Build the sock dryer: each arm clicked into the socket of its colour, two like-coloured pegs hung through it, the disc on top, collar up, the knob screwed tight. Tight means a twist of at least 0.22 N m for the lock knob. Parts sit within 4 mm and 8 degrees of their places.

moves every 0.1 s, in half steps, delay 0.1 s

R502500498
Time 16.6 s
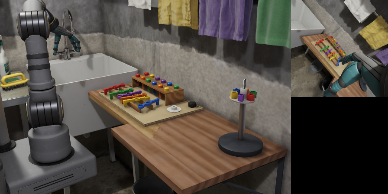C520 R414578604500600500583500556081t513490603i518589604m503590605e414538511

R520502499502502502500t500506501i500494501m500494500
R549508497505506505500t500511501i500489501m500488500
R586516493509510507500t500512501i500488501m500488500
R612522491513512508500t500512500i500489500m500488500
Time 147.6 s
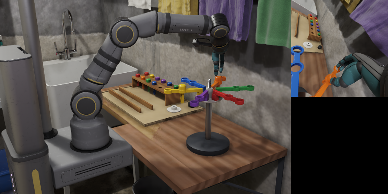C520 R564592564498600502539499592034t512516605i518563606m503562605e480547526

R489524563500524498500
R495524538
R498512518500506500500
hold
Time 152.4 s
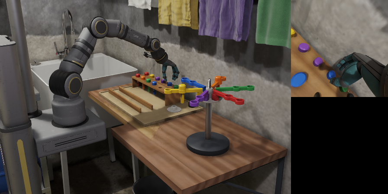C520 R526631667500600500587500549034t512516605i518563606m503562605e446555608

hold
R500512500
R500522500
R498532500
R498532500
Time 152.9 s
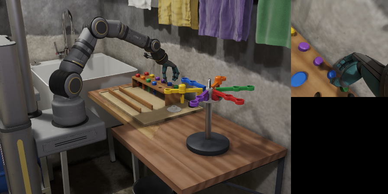C520 R526633667500600500587500549034t512516605i518563606m503562605e447556608

R500522500
hold
hold
hold
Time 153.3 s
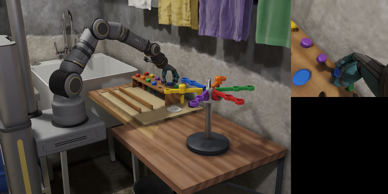C520 R526637667500600500587500549034t512516605i518563606m503562605e447557609

Rt500505500i500496500m500497500
Rt500507500i500494500m500495500
Ri500494500m500495500
Rt500506500i500493500m500495500
Rt500505500i500493500m500495500
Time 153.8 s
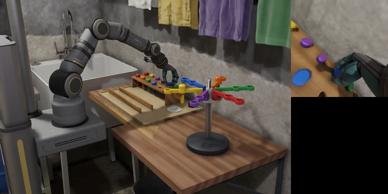C520 R526637667500600500587500549024t513522605i518557606m503558605e447557609

Rt500499500i500499500m500495500
R500500498i500499499m500494500
Rt501508498i500493498m501499499
Rt502518496i499488497m501498499
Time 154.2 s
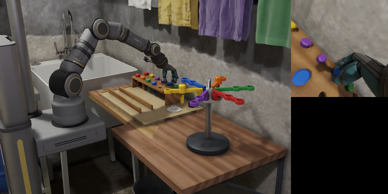C520 R526637667500600500587500549021t512521605i518555606m503553606e447557609

Rt502520494i499487496m500498498
R500496500m500496498
R500474500
R502444500i499486496
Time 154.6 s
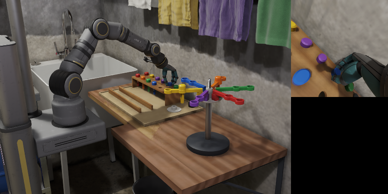C520 R526637667500600500587500549018t512524605i518554606m503554605e447557609

R502416498
R503404492t502518494m500495498
R510408467t502519494i500485495
R522420438
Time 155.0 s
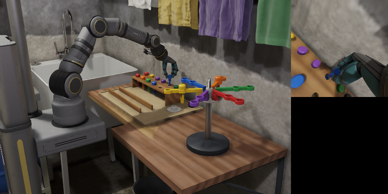C520 R526625667500600500587500549018t512524605i517555606m503553605e445554606

R534434410i499484495
R540446394t502520494
R542452387i498484494
R542454385t503520493m501495498
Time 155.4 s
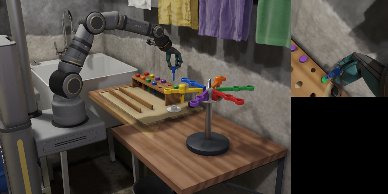C520 R531612654500600500587500549017t512524605i518554606m503553605e445549597

R540456384
R538456384t504521493i500483494
R534454382t504522493
R530452381t504522492i499483494m500494498
